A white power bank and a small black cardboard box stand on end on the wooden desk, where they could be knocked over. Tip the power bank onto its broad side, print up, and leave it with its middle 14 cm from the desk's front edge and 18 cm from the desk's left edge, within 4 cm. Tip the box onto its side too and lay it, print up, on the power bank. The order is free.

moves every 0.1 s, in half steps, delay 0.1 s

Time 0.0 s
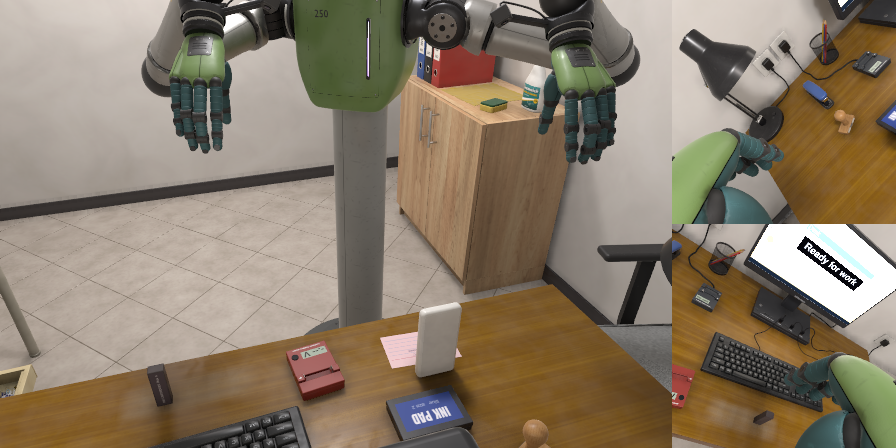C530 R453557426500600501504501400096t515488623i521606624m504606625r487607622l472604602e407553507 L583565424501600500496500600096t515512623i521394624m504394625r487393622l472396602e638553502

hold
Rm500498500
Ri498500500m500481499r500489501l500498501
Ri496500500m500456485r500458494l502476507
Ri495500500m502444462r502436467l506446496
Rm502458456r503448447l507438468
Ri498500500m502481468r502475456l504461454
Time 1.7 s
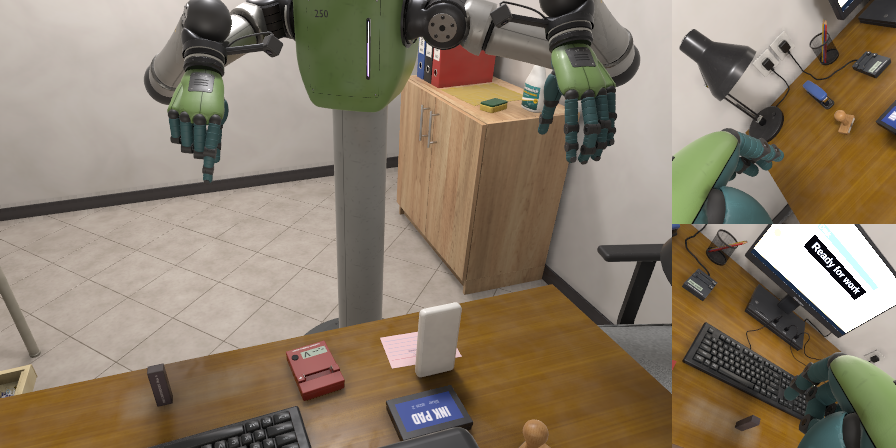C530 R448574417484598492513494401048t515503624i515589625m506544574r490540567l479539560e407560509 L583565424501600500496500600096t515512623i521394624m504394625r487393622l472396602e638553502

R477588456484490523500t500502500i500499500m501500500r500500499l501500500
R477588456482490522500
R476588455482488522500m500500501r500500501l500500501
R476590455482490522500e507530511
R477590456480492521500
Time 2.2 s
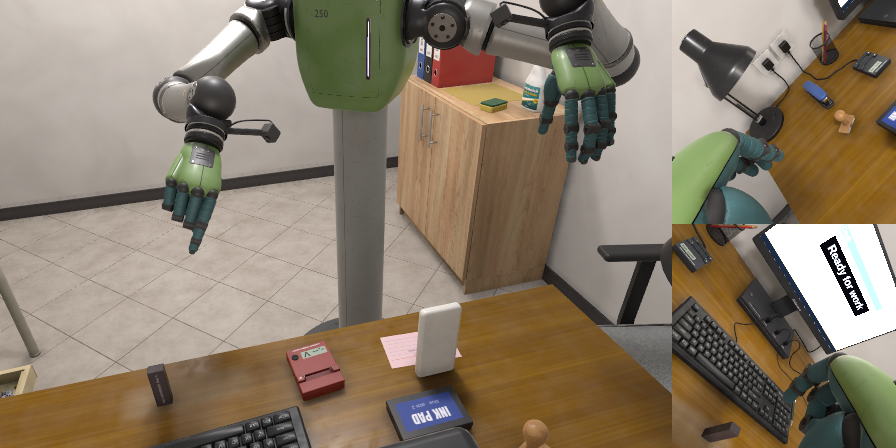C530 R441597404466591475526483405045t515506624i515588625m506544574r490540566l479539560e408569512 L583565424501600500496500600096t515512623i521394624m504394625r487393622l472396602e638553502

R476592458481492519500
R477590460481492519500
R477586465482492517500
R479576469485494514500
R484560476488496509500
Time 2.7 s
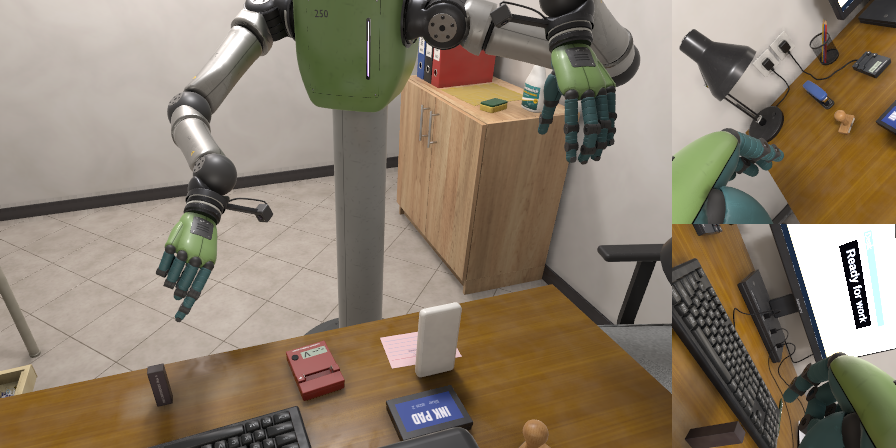C530 R434620393454579459536474410045t515506624i515588625m506544575r490540566l478539560e415578513 L583565424501600500496500600096t515512623i521394624m504394625r487393622l472396602e638553502

R490542485491496506500
R494524491493498503500
hold
hold
hold
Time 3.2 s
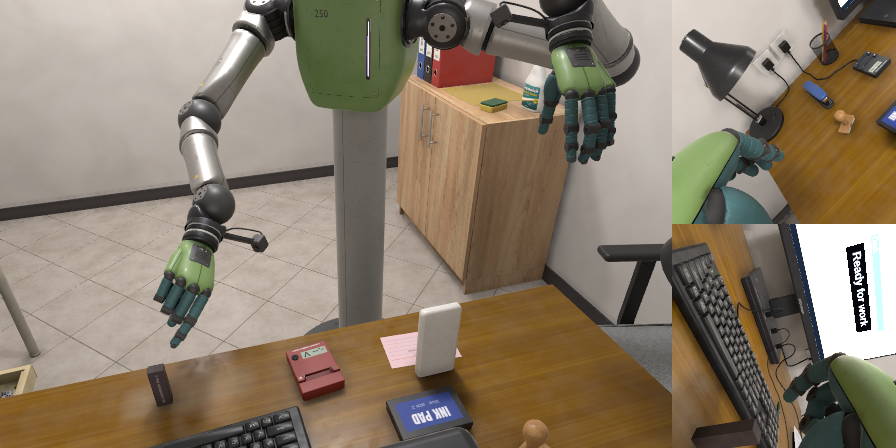C530 R433626391453575454538471412045t515506624i515588625m506544575r490540566l478539560e419581513 L583565424501600500496500600096t515512623i521394624m504394625r487393622l472396602e638553502

R498502499t500501500i500499500
R494510494500502500500
R490520489500504500500
R484532483499504502500i500499500
R480540479500504500500
R480540479502504501500
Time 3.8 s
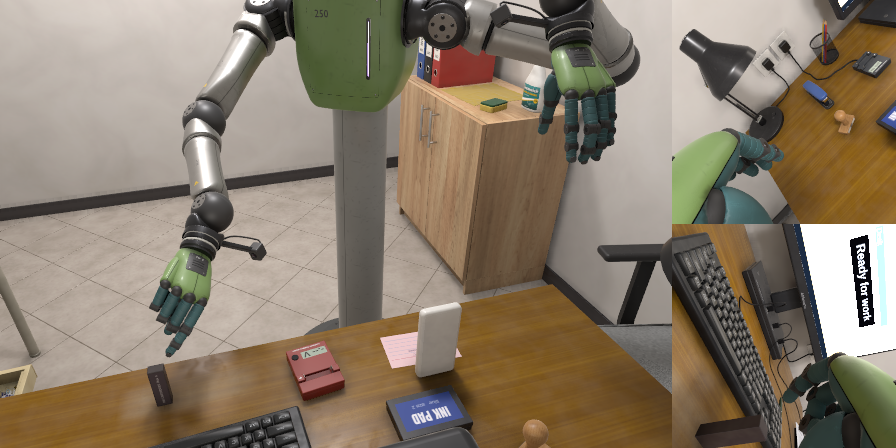C530 R430631388451575455536471411044t515506624i515587625m506544575r490540566l478539560e425582510 L583565424501600500496500600096t515512623i521394624m504394625r487393622l472396602e638553502

R481532481
R485526486
R489518491e522486483
R496508495
hold
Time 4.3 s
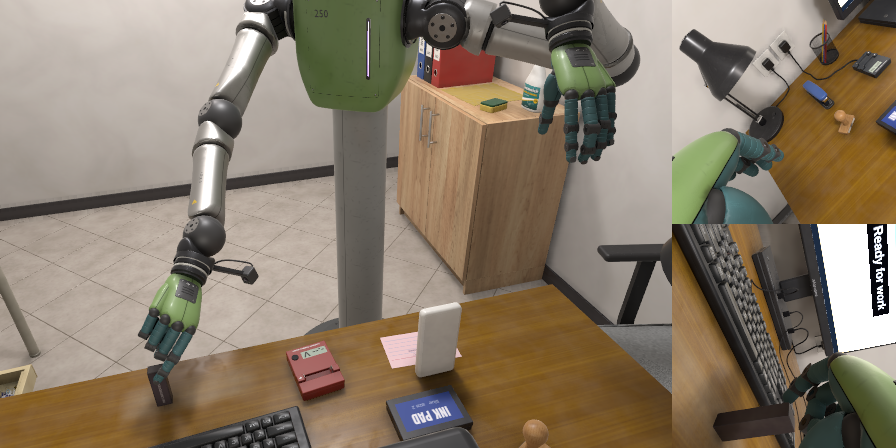C530 R426638384451575456535471411043t515506624i515587625m506544575r490540566l478539560e432579506 L583565424501600500496500600096t515512623i521394624m504394625r487393622l472396602e638553502

hold
R500500500
Rt500503500i500497500
Rt500505500i500494500
hold
Rt500504500i500495500
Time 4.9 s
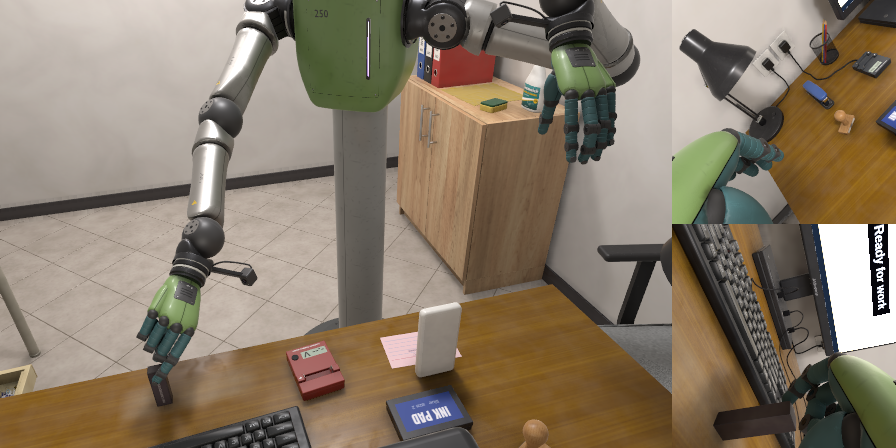C530 R426639384450575456535471411038t515510624i515583625m506544575r490540566l478539560e433578505 L583565424501600500496500600096t515512623i521394624m504394625r487393622l472396602e638553502

Rt500504500i500495500
Ri500495500
Rt500504500i500495500
Rt500504500i500495500
Rt500504500i500495500
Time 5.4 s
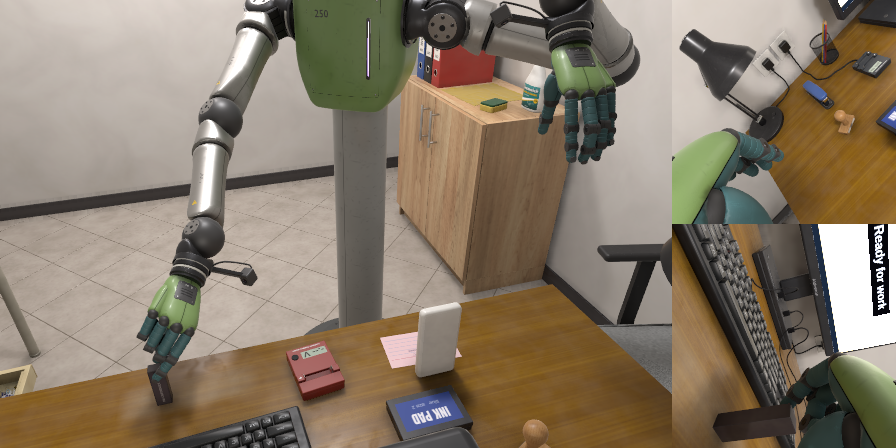C530 R426639384451575456535471411029t515515624i515576625m506544575r490540566l478539560e433578505 L583565424501600500496500600096t515512623i521394624m504394625r487393622l472396602e638553502

Rt500504500i500496500
Rt500504500i500496500
Rt500504500i500496500
Rt500504500i500496500
Rt500504500i500496500
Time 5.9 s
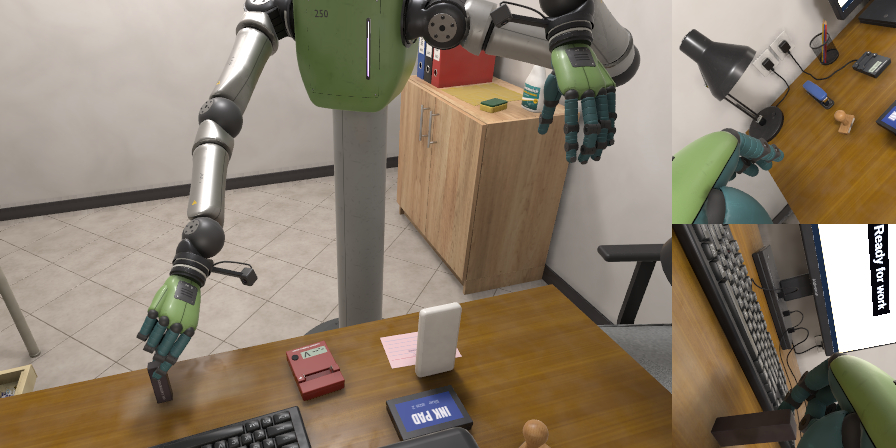C530 R426639384451575456535471411021t515521624i515570625m506544575r490540566l478539560e433578505 L583565424501600500496500600096t515512623i521394624m504394625r487393622l472396602e638553502

Rt500504500i500496500
Rt500504500i500495500
Rt500504500i500495500
Rt500504500i500495500
Rt499504500i500495500
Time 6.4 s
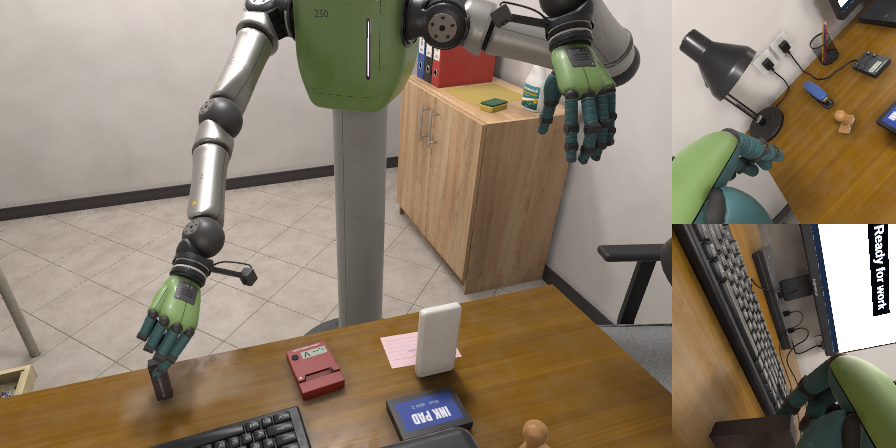C530 R426639384451575456535471411012t516526624i516563625m506544575r490540566l478539560e433578505 L583565424501600500496500600096t515512623i521394624m504394625r487393622l472396602e638553502

Rt499504500i500495500
Rt499505500i500495500
Rt500505500i501494500
Rt501503499i501496499m500500499r500500499l501500499
Rt501507498i501492497m500500497r500500497l501500497
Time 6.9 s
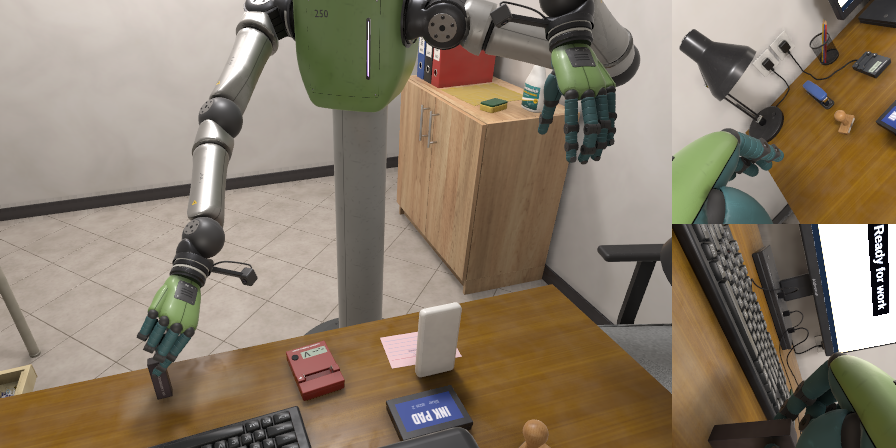C530 R426639384451575456535471411005t514530625i516559627m506544575r490540566l478539560e433578505 L583565424501600500496500600096t515512623i521394624m504394625r487393622l472396602e638553502

hold
Rt501510498i501491498m500500497r500500497
Ri501492498m500500497r500500497l500500498
Rm500500497l501500498
Ri502491497m500500497r500500497l501501498
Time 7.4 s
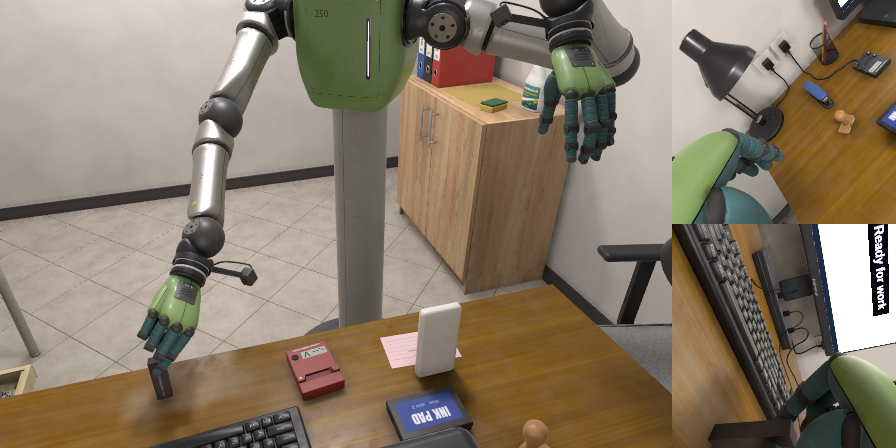C530 R426639384451575456535471411005t515531625i516557626m506544569r490540562l479539556e433578505 L583565424501600500496500600096t515512623i521394624m504394625r487393622l472396602e638553502

Rm500500497r500500497l500501498
hold
R500498500i501491497m500500497r500501498l500501498
R503486502
R513474506
R532470512502496501500m500501499r500501499
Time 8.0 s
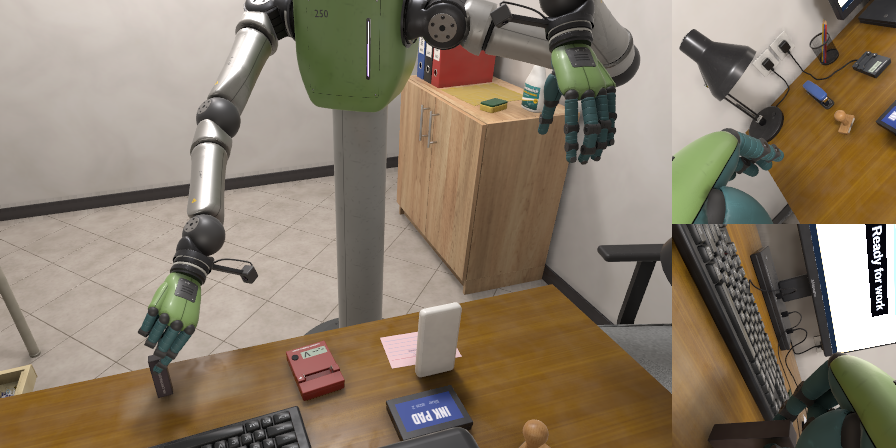C530 R427636385450575456535471411005t515531625i516557626m506544565r490541558l479541553e429579507 L583565424501600500496500600096t515512623i521394624m504394625r487393622l472396602e638553502

R553474520504494500500
R566484526506492501500
R574494528506492501500
R576500529506492501500
R574502528506492501500e502506504
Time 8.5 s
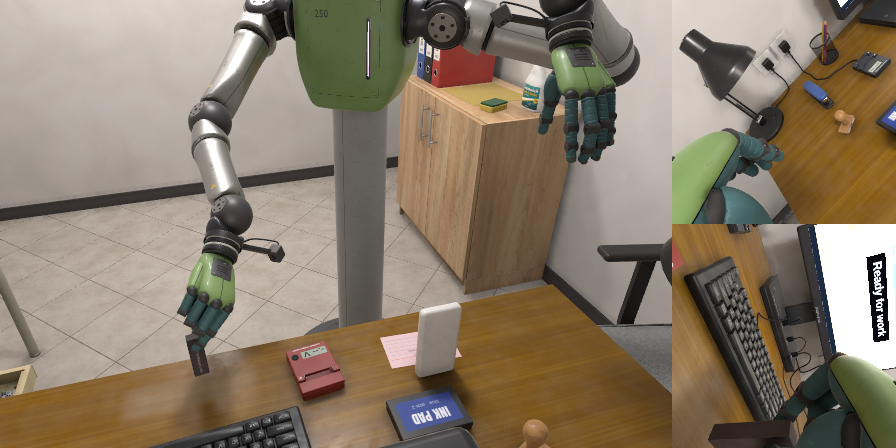C530 R444632391453577457541476412005t515531625i516557626m506545565r490541558l479541553e425582510 L583565424501600500496500600096t515512623i521394624m504394625r487393622l472396602e638553502

R568508527505492503500
R558514521505492503500
R540518515
R525516508503498499500
R510510503
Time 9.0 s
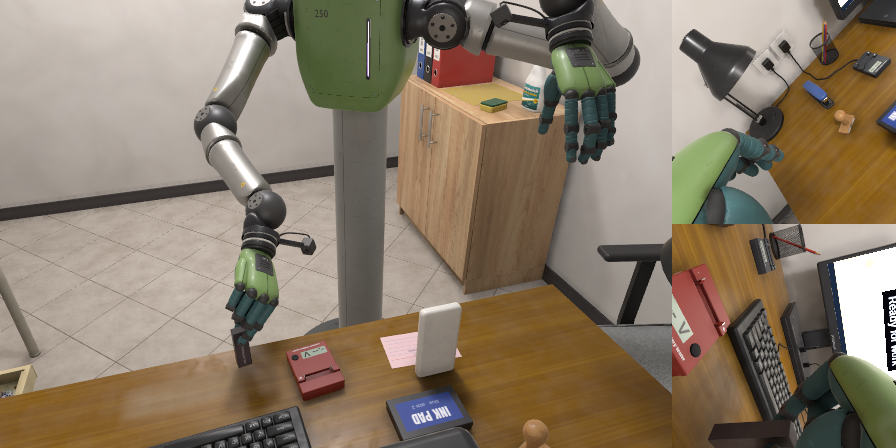C530 R458636397454578457546480414005t515531625i516557626m506545565r490541558l479541553e428584511 L583565424501600500496500600096t515512623i521394624m504394625r487393622l472396602e638553502

R502504501
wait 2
R500500500
R500504500499498502500
R500508500
R499510502499498502500
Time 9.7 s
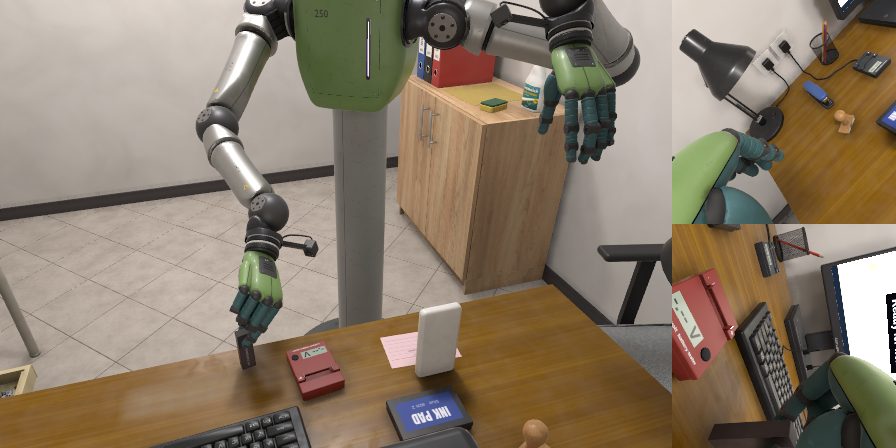C530 R458637397454577457547480414005t515531625i516557626m506545565r490541558l479541553e429585511 L583565424501600500496500600096t515512623i521394624m504394625r487393622l472396602e638553502

R502508501
R502508501
R500508500
R500508500
R500508500499500502500
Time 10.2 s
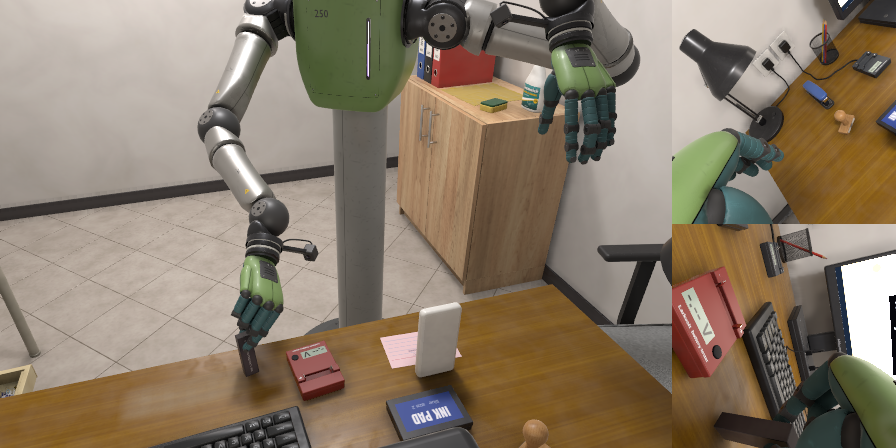C530 R458639397454577456548480414005t515531625i516557626m506545565r490541558l479541553e430586512 L583565424501600500496500600096t515512623i521394624m504394625r487393622l472396602e638553502

R500508500
R500508500t502509497i501492497r499501499
R500508500
R500508500
R500506500
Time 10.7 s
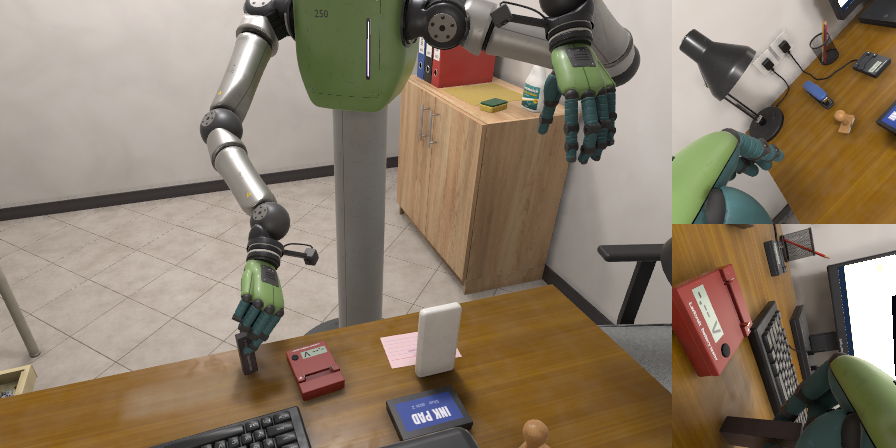C530 R458641397453576456548480415005t516531624i516557626m506545565r490542557l479541552e431587512 L583565424501600500496500600096t515512623i521394624m504394625r487393622l472396602e638553502

hold
hold
R502500497507500504500
R505500491514500508500
R509500489518500509500e522462467
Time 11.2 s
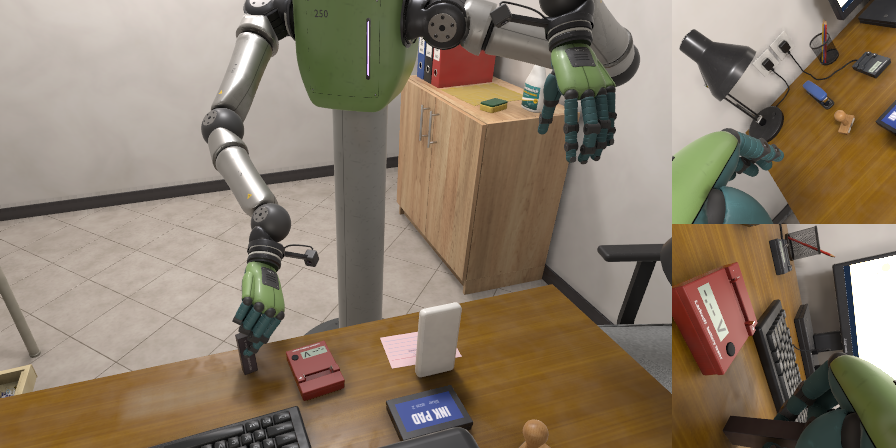C530 R459642396451577460548486414005t516531624i516557626m506545565r490542557l479541552e433584509 L583565424501600500496500600096t515512623i521394624m504394625r487393622l472396602e638553502

R508500491518500509500e521458466
R503500495510500506500e512474479
hold
R500500500
hold
hold
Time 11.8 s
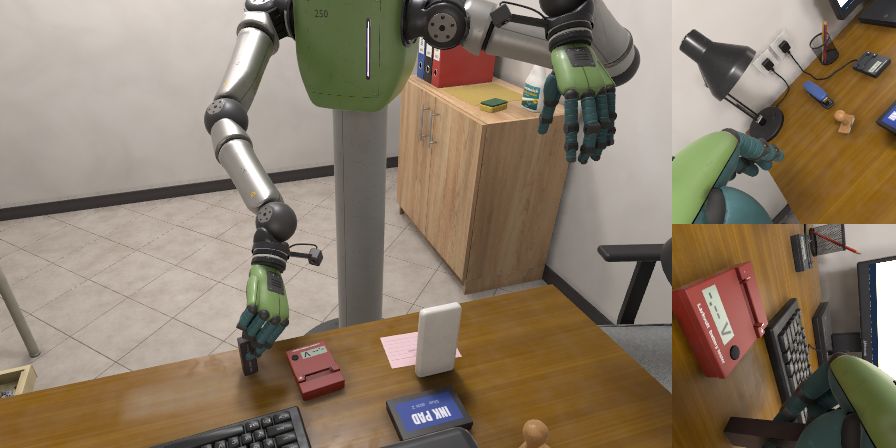C530 R459642395447578466549495413005t516531624i516557626m506545565r490542557l479541552e436579505 L583565424501600500496500600096t515512623i521394624m504394625r487393622l472396602e638553502

Lr500502500
Li501500500m501500500r500520501l501508504
Li502500500m502500500r501552487l503537506
Lr502563458l507561486
Lr502544447l506555457
Li501500500r502515459l505527453
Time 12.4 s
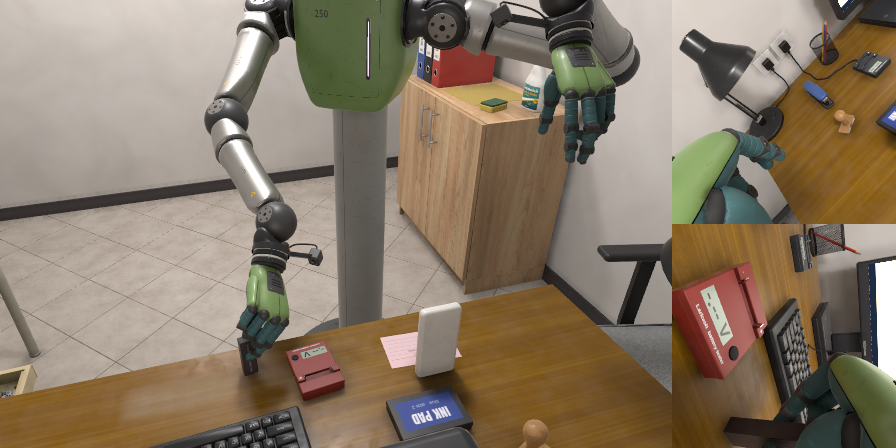C530 R459642395447578466549495413005t516531624i516557626m506545565r490542557l479541552e436579505 L583565424501600500496500600096t515512623i523394624m506394625r489459585l478457590e638553502

Rt500509498 Lr501501482
Ll500499491
Lr500500498
Ll500500498e496512495
Ll500500499e491524492
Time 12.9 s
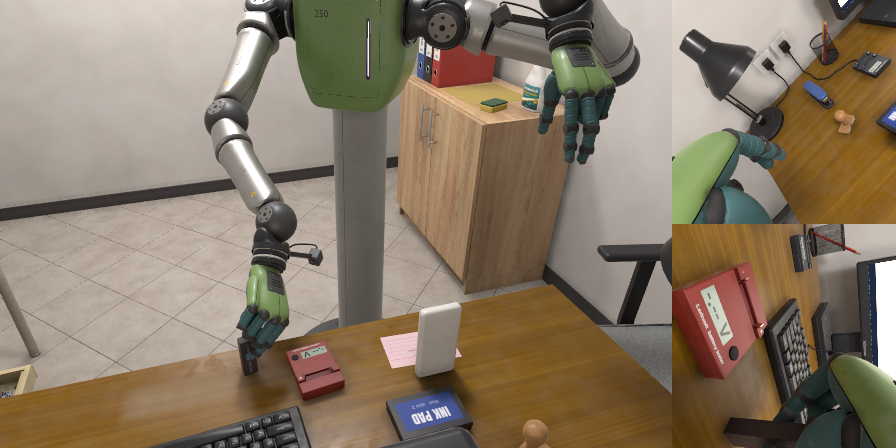C530 R459642395447578466549495413005t515531624i516557626m506545565r490542557l479541552e436579505 L583565424501600500496500600096t515512623i524395624m506394625r490460566l479461560e637554502

Le487530490
Le484532488
Le482534487
Rt500505499i501495499 L496502500501502498500t500499500m500501500e484528488
Rt500501500i500499500 L491506499500506496500
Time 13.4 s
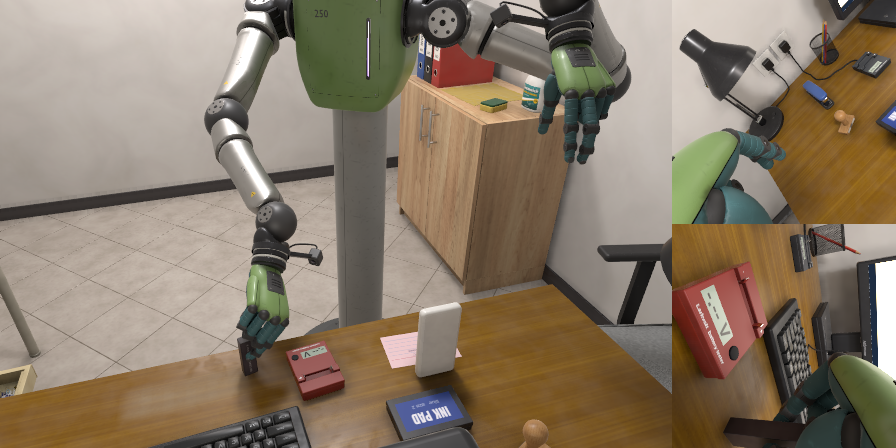C530 R459642395447578466549495413005t515531624i516557626m506545565r490542557l479541552e436579505 L583565424501600500497500600096t515512623i524395624m506394625r490460566l479461560e633562499

R499498502t500499500i500501500 L483514497499510490500
Rt500499500i500501500 L474522496499516486500
R500498500t500498500i500502500 L465528495499520483500
R501498498t500498500i499503500 L459532494496524479500
R500490500t500493499i499510499m500500502r500500502l500500502 L456534495496526476500
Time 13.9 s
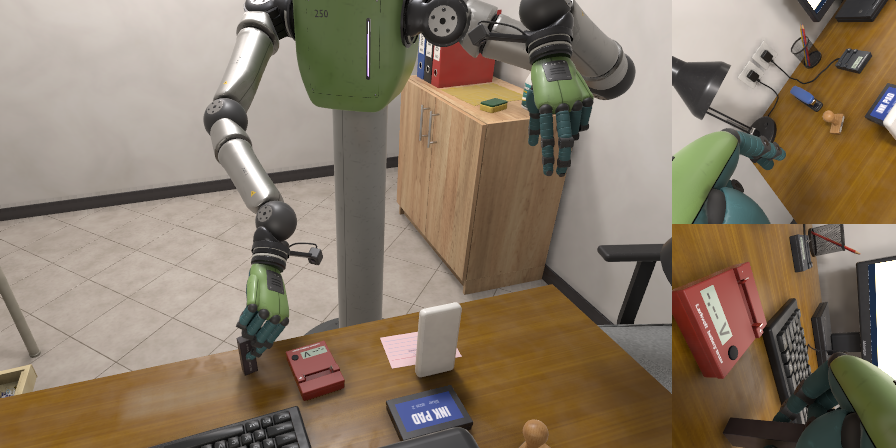C530 R459642395447578466549495413008t515529625i516559626m506545565r490542557l479541552e436579505 L577570423513599499510500600096t515511623i524395624m506395625r490460566l479461560e634558497

R502478501t500489499i499514499m500501504r500499504l500499504e484486495 L455538496496528476500
R503460502t500485500i500518500m500499506r500499503 L456538495495528478500
R506440506t500483500i500518500m500500504r501497504l500500503 L456538495494526480500
R504424512503502499500t500482500i500518500m500499504r500498503l500500502 L455538496492526479500
R496416526504504498500t500481500i500517500m500499504r500499503 L457538497490528478500
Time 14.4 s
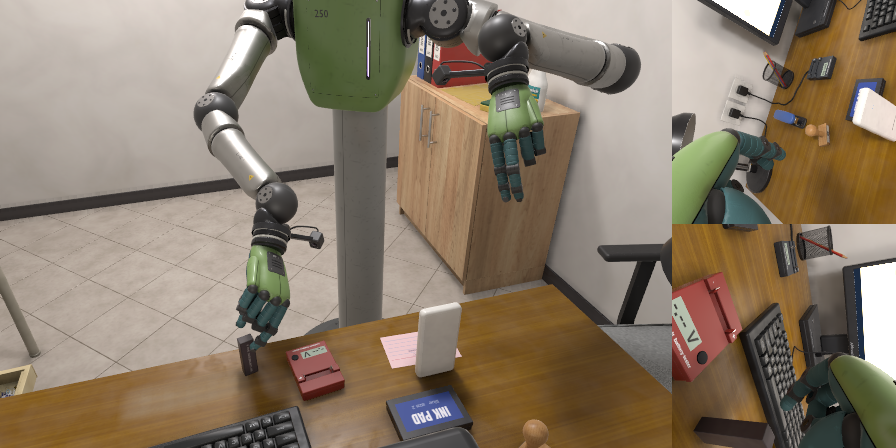C530 R460629397447578466548495413041t515508624i515584626m506545571r490539563l478541557e429574504 L565581421534593487537500593096t515511623i524395624m506395625r490460566l479461560e631556490

R483418544504508493500t500482499i500517499e434474512 L457538497490528478500
R463438562506514490500t500486499i500516498r500501502l500500501e423482526 L457536497489526479500
R450456575508518486500e423492538 L457538497486526480500e475546492
R446466582509520485500 L458538496485528482500e477544495
R444470581509520485500r500500501l501499501 L460538497485526482500
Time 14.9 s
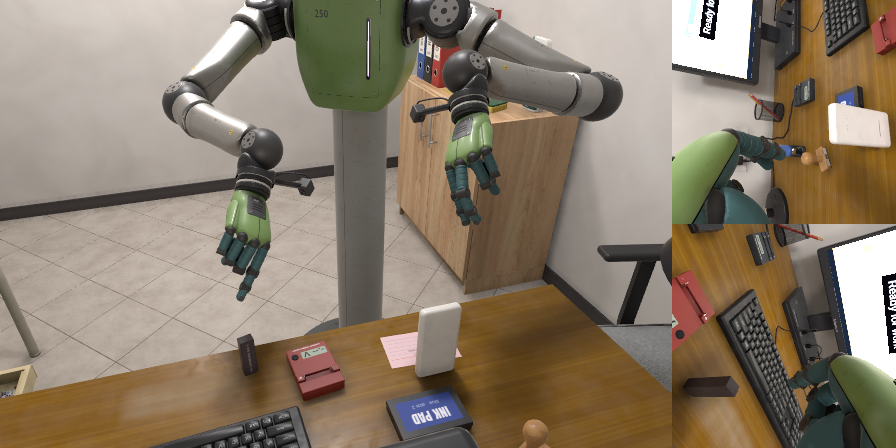C530 R452614412451584476538496408071t515488623i515606624m506543574r490540565l478540558e413570509 L555590420545583468558500582096t515511623i524395624m506395625r490460566l479461560e625565487

R443468580508520484500 L460538497485526482500
R444468581508520484500 L459540499484526483500
R443470583508522484500 L459540499482528484500
R443472583508522484500e440490560 L462538498482528484500
R443470583505520484500 L463540496480526486500
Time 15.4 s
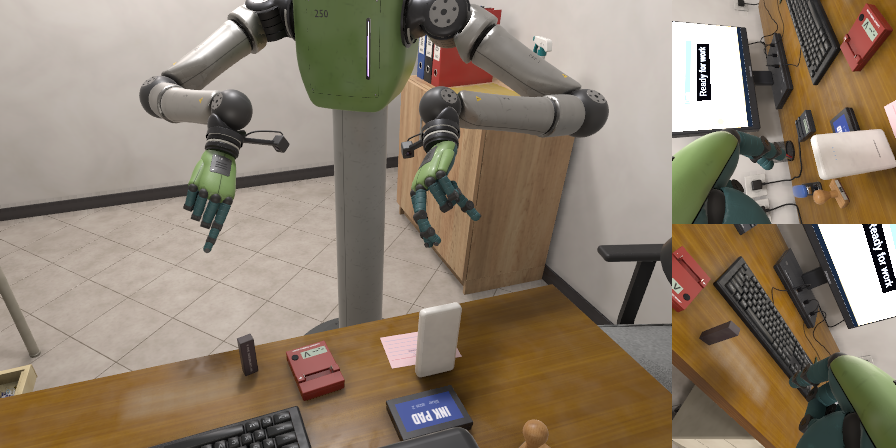C530 R437605436462592490518497402072t515488623i515606623m506543574r490540566l479539559e392570527 L543601418546568443578500562096t515511623i524395624m506395625r490460566l479461560e620575487

R441468581505520484500 L464544494480526486500
R444470581506520483500 L468548495479526488500
R444472581506520483500 L473554491478526489500
R443470583503522483500 L479564485477526491500
R445472579503520483500 L483570482479526492500
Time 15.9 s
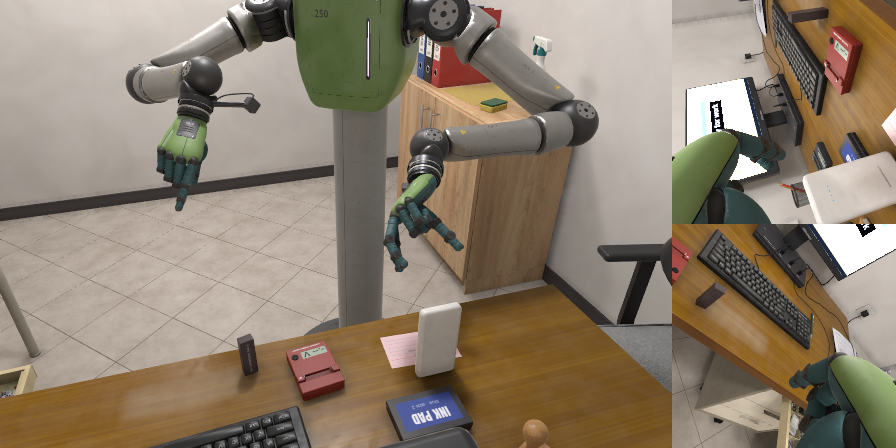C530 R422596459476597499499499400072t515488623i515606623m506543574r490540566l479539559e379566548 L534615415536549421591500541096t515511623i524395624m506395625r490460566l479461560e618581491

R451474569502518485500e462470578 L490574482481522493500
R460480558500514488500 L497566482484518495500
R471484541501510491500 L502550485490514497500
R482490526501506494500 L503530490494508499500
L502514497
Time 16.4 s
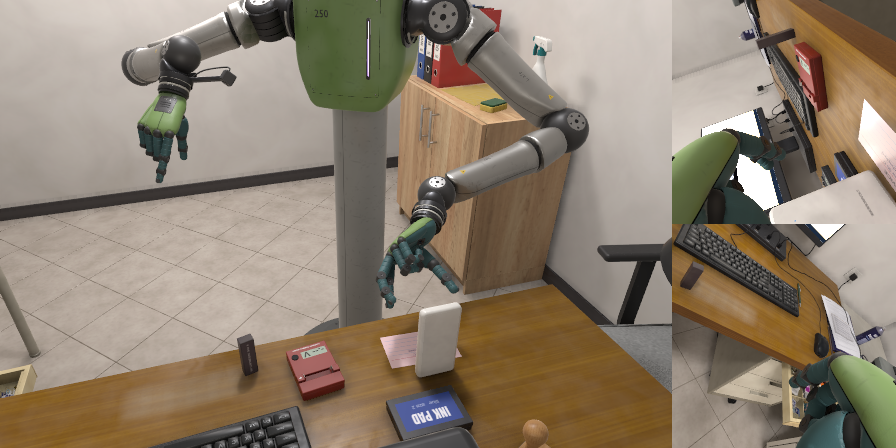C530 R413591473486599501488500401072t515488623i515606623m506543574r490540566l479539559e372560564 L533630412525538411596500527096t515511623i524395624m506395625r490460566l479461560e617586496

hold
hold
hold
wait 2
L501498498
R499500502
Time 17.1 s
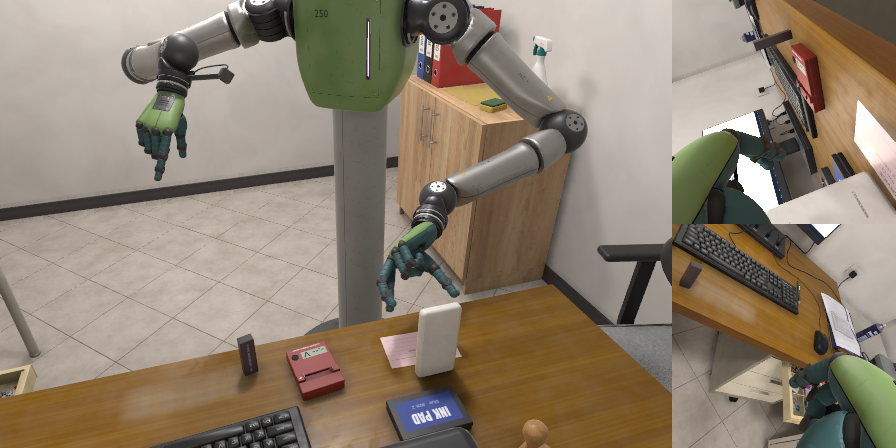C530 R413591473486599502488500401072t515488623i515606623m506543574r490540566l479539559e372560564 L533630411524538411596500526096t515511623i524395624m506395625r490460566l479461560e617587496

hold
R500500500
hold
hold
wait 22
L503506488t500496501i500503501m500501500
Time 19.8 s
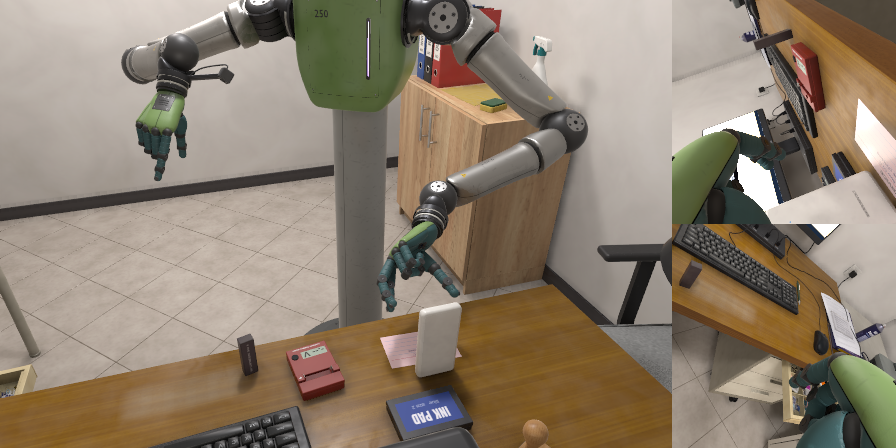C530 R413591473486599502488500401072t515488623i515606623m506543574r490540566l479539559e372560564 L533630411524538411596500526096t515511623i524395624m506395625r490460566l479461560e617587496

L505512473500502500500t500494501i500507501m500505500
L507520457500504500500i500506501
L512524449500506500500m500505500
L512524449500506500500
L511520455500506500500
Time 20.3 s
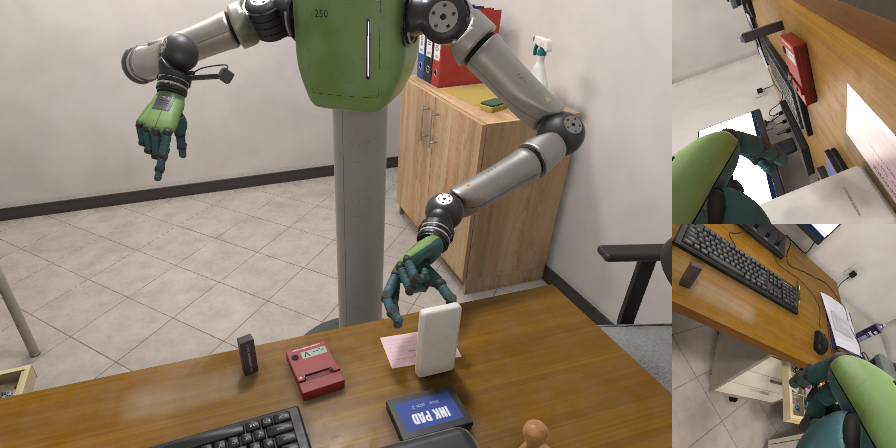C530 R413591473486599502488500401072t515488623i515606623m506543574r490540566l479539559e372560564 L535634403522538410597500524090t515505624i524401626m506400625r490460566l479461560e615588495

L507516469
L505510477500502500500
L503506488
hold
hold
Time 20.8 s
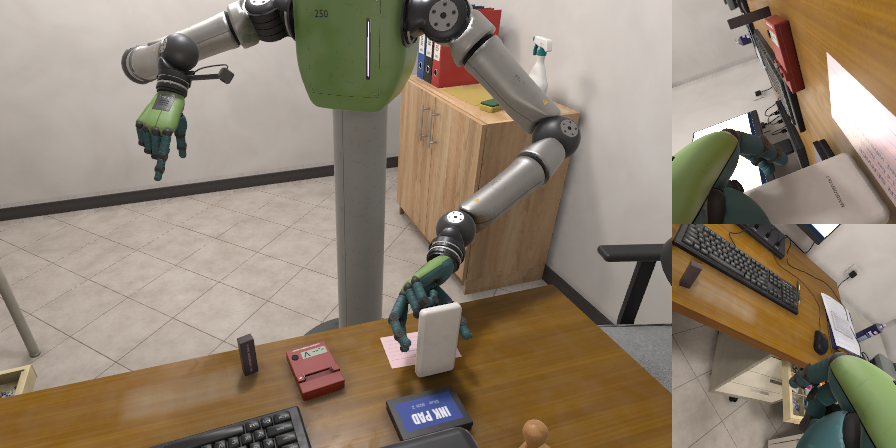C530 R413591473486599502488500401072t515488623i515606623m506543574r490540566l479539559e372560564 L537638395520538409598500521089t515505624i524401626m506401625r490460566l479461560e612589493

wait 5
L500502500t500493500i500505500m501505500
hold
Lt500494500m500505500
Lt500494500i500504500m500505500
Lt500493500i500504500m500505500
